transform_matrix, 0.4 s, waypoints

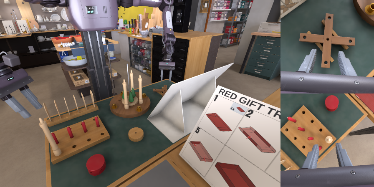R 542 -397 230, 22 27 -94, 77 -64 0, 36. L 383 332 84, 36 -36 -86, -71 -71 0, 46. Base. Camera 1029 -287 483, -73 46 -50, 54 84 -3
right matrix: 0.602 0.767 0.221 0.542 0.718 -0.641 0.270 -0.397 0.349 -0.004 -0.937 0.230; gripper: 0.036
left matrix: 0.609 -0.707 0.359 0.383 -0.611 -0.707 -0.355 0.332 0.505 -0.003 -0.863 0.084; gripper: 0.046
base: 0.000 0.000 0.000

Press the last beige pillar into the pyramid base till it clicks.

right matrix: 0.604 0.765 0.222 0.546 0.718 -0.644 0.266 -0.398 0.346 -0.001 -0.938 0.221
left matrix: 0.610 -0.707 0.359 0.383 -0.610 -0.707 -0.357 0.333 0.506 -0.002 -0.863 0.083
